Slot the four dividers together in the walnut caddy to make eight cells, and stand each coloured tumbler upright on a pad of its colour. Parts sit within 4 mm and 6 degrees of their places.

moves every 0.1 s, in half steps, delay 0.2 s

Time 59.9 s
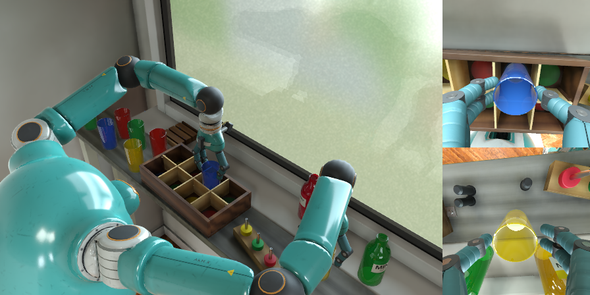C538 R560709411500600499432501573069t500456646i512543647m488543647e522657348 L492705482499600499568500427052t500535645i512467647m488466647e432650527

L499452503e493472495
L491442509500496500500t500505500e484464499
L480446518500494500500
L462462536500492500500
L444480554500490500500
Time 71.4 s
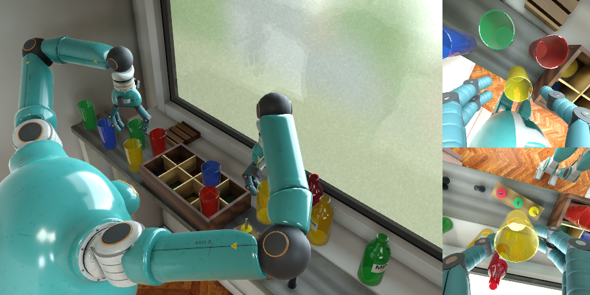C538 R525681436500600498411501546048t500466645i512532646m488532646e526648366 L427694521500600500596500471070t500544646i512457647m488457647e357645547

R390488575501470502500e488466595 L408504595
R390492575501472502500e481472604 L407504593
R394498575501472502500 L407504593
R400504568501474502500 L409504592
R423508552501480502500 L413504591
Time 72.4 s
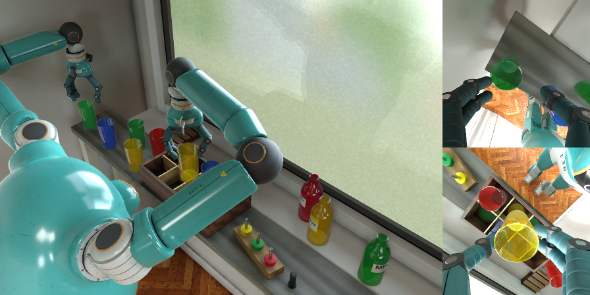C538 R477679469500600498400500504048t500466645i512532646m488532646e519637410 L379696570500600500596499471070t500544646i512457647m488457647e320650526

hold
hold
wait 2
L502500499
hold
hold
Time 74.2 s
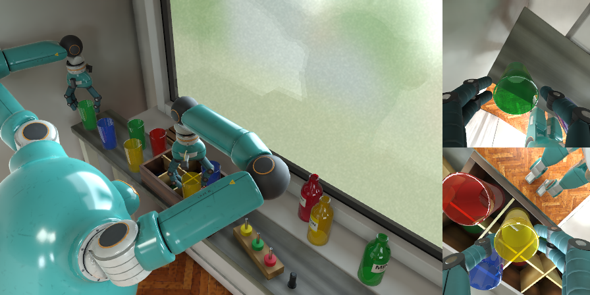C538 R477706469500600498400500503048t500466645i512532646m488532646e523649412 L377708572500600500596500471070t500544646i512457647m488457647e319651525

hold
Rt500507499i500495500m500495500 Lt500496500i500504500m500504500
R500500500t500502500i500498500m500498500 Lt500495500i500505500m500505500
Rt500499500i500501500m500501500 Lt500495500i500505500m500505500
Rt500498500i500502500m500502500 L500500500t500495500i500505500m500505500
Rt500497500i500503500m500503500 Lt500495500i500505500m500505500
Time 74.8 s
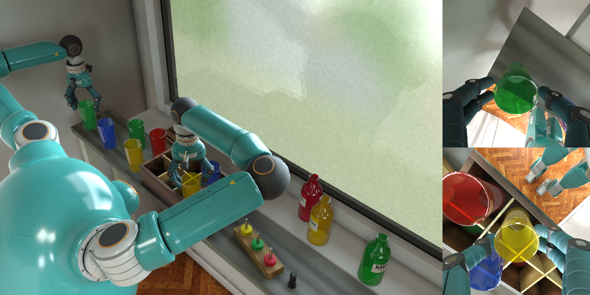C538 R477706469500600498400500503050t500466646i512533646m488533646e523650412 L377708572500600500596500471063t500540646i512461647m488461647e318651525

R500496500t500496500i500504500m500504500 Lt500495500i500505500m500505500
R500474500t500492500i500508500m500508500 Lt500495500i500505500m500505500
R503452496 Lt500495500i500505500m500505500
R510440489i500505500m500505500 Lt500500499i500500499m500505500
R518442478 Lt500497499i500502499m500502499
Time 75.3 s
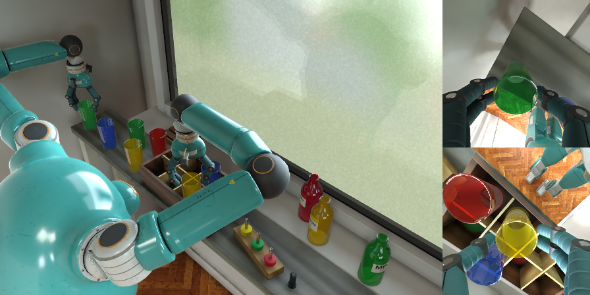C538 R477703469500600498400500503063t500459646i512539646m488539646e523649412 L377708572500600500596500471051t500534646i512466647m488467647e318651525

R536456456 Lt500493499i500505499m500503499
R555474434i500501500m500501500e521494414 L500496500t500489498i500507499m500505499
R571486417e521500392 L502474499m500506499
R578488409e515504379 L502446499i500508499m500507499
R580492404 L505420496
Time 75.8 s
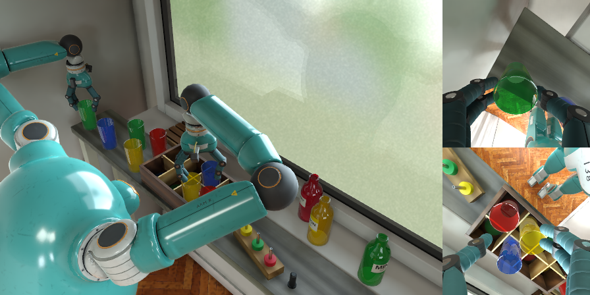C538 R487691458500600498400500503069t500456646i512542646m488542646e525644399 L377707572500600500596500471049t500533645i512467646m488468647e318651525

R582492403 L511404490
R582492403 L526416476500496500500
R580492404 L542436458
R578492407 L563450437498494501500
R572490414 L582460421498492501500
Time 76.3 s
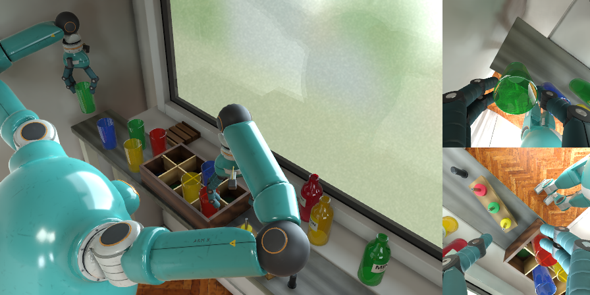C538 R509689432500600498400500503069t500456646i512542646m488543646e526647365 L381686568500600501596500472049t500533645i512467646m488468647e321650527

R556494436 L591474412500492500500
R537496458 L593486411499492498500
R517498481 L593494411497492499500
R505498496 L592498409497492499500
R501500502 L592500409499492498500e587480538
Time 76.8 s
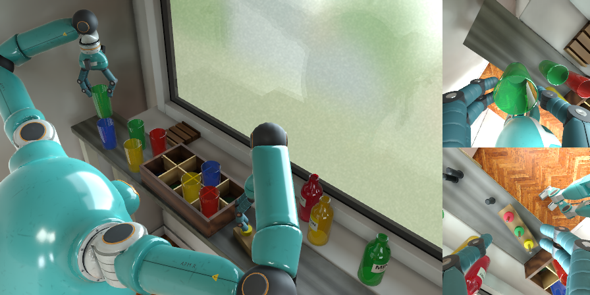C538 R524687414500600498400500503069t500456646i512542646m488543646e517649344 L403679546500600500598500479049t500533645i512467646m488468647e332648536

L592498409500492500500e597470531
L594498408500492500500e609472528
Re498496501 L594500408497492499500e619476521
L592498409497492499500e622474508
L592496409499492498500e624472496
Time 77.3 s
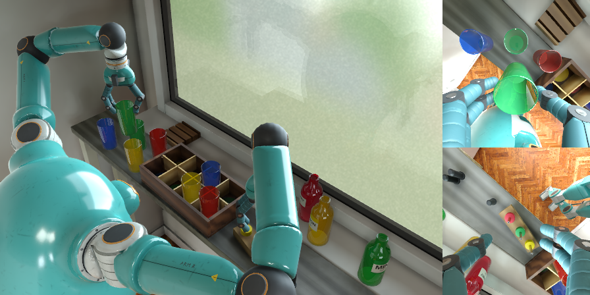C538 R524687414500600498400500503069t500456646i512542646m488543646e517649343 L428679520500600501599500486049t500533645i512467646m488468647e358642546

L592500409499492498500e627474483
L593498411499494498500e624476472
L589498413499494498500e618476459
L583496418499492498500e605480454
L563498437e576484459
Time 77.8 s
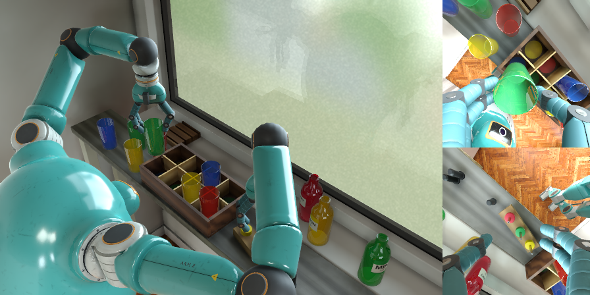C538 R524687414500600498400500503069t500456646i512542646m488543646e517649343 L453678495500600500600500492048t500533645i512467646m488468647e392635543

L541504460500496500500
L520496482
hold
hold
hold
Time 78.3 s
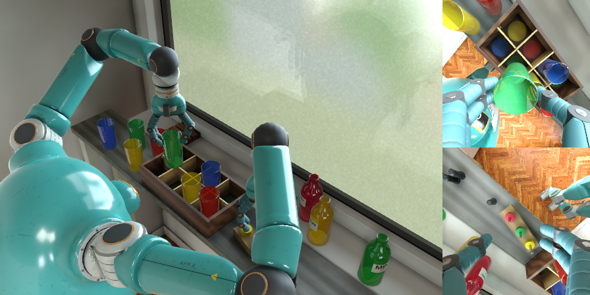C538 R524687414500600498400500503069t500456646i512542646m488543646e517648343 L465678483500600500600500497048t500533645i512467646m488468647e411631534

L500500500
hold
L499512498
L496534497
L497564499499500503500
L500594500
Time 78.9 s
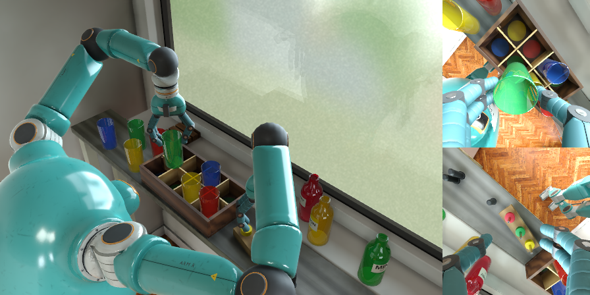C538 R524687414500600498400500503069t500456646i512542646m488543646e517648343 L465679483501600500600499497048t500533645i512467646m488468647e411631534

L499602498
L499586498
L499560498e509522505
L499534498
L500514500
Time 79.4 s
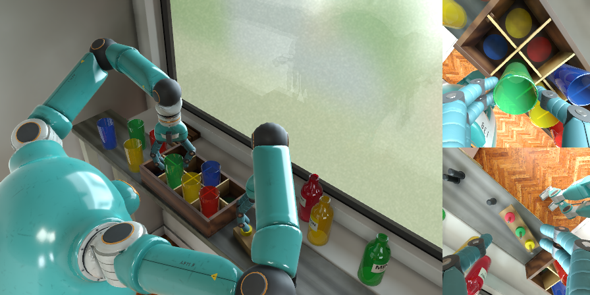C538 R524687414500600498400500503069t500456646i512542646m488543646e517648343 L465701483499600500600501497048t500533645i512467646m488468647e414642538

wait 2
Lt500496499i500504499m500504499
L500500500t500501500i500501500m500501500
Lt500501500i500498500m500498500
Lt500502500i500497500m500497500
Lt500503500i500496500m500496500
L501494502t500508500i500492500m500492500
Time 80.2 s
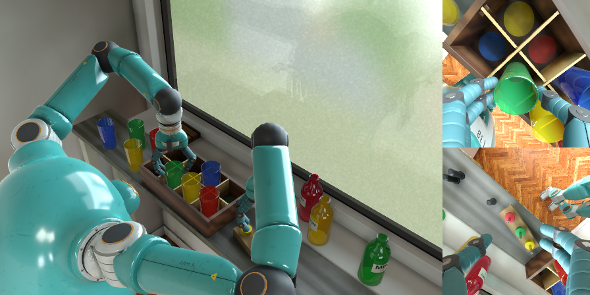C538 R524687414500600498400500503069t500456646i512542646m488543646e517648343 L465706482500600500600500497052t500535645i512465646m488466647e415643538

L499472503t500508500m500492500
L497450504t500506500
L489444510
L478446519
L457464540m500499500
L436484560
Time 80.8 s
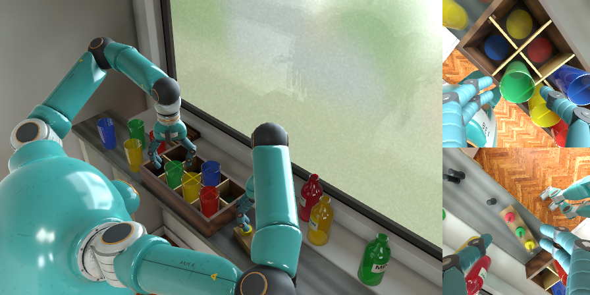C538 R524687414500600498400500503069t500456646i512542646m488543646e517648343 L464697483500600500600500496069t500543645i512458646m488458647e412639538

L419500577
L410504585e372512535
L406506587
L406508587
L407506589
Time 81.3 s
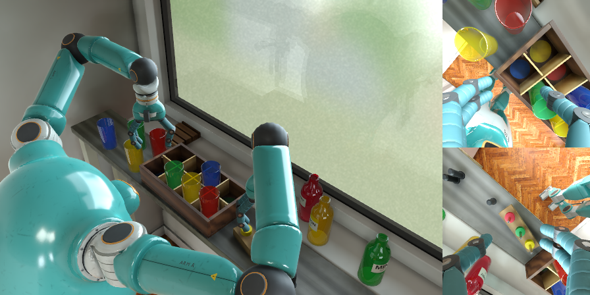C538 R524687414500600498400500503069t500456646i512542646m488543646e517648343 L446693501500600500600500497069t500544645i512457646m488457647e387640547

L407508589500500500500
L406508587
L408508586
L412506584
L417506577
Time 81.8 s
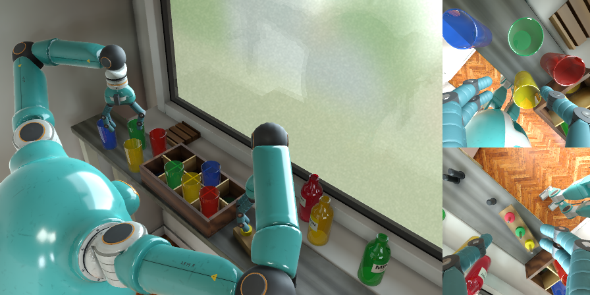C538 R524687414500600498400500503069t500456646i512542646m488543646e517649343 L421695525501600499600499496069t500544645i512457646m488457647e349647545

L436504560
L459502540
L481502520
hold
hold
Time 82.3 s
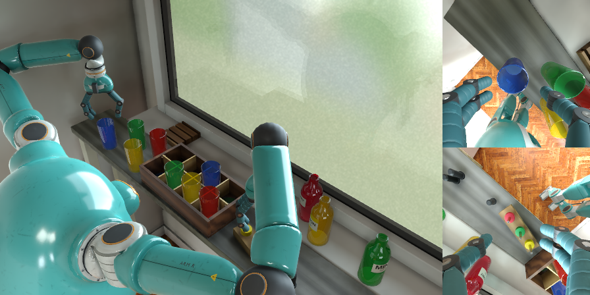C538 R524687414500600498400500503069t500456646i512542646m488543646e517649343 L402696543500600499600499496069t500544645i512457646m488457647e328649534

hold
L500524496
L499548494
L500554496
L499548498
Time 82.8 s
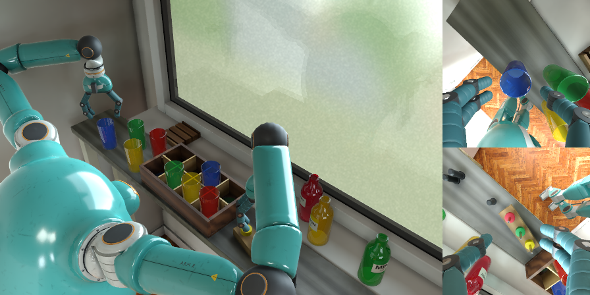C538 R524687414500600498400500503069t500456646i512542646m488543646e517649343 L401698544500600500600500496069t500544645i512457646m488457647e328649533

L499528498
L500510500
hold
hold
Lt500496500i500504500m500504500
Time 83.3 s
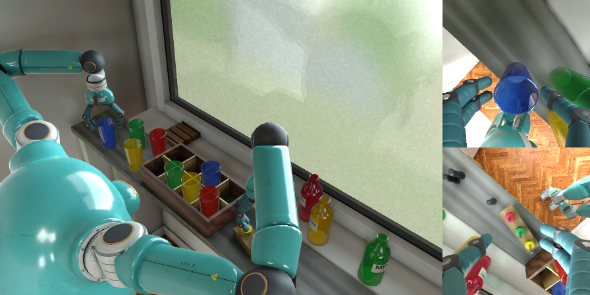C538 R524687414500600498400500503069t500456646i512542646m488543646e517649343 L401708543500600499600500496069t500544645i512457646m488457647e327649533

Lt500495500i500505500m500505500
Lt500495500i500505500m500505500
Lt500495500i500505500m500505500
Lt500495500i500505500m500505500
Lt500495500i500505500m500505500
Lt500495500i500505500m500505500
Lt500495500i500505500m500505500
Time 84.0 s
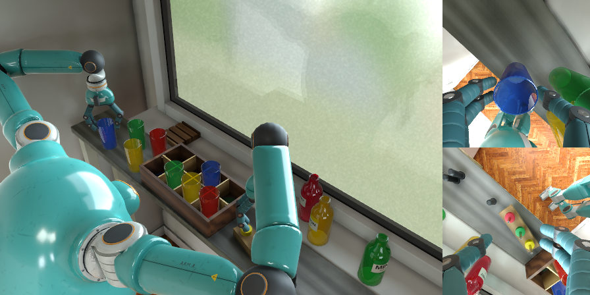C538 R524687414500600498400500503069t500456646i512542646m488543646e517649343 L401708543500600499600500496053t500535645i512466646m488466647e327649533

Lt500499500i500501500m500501500
Lt500496499i500502499m500503499
Lt500492498i500505499m500506499
Lt500491498i500507499m500507499
L500494500
L500474500t500491499i500507499m500508499
L502448499
L505418496m500507499
L509402491
L525412477
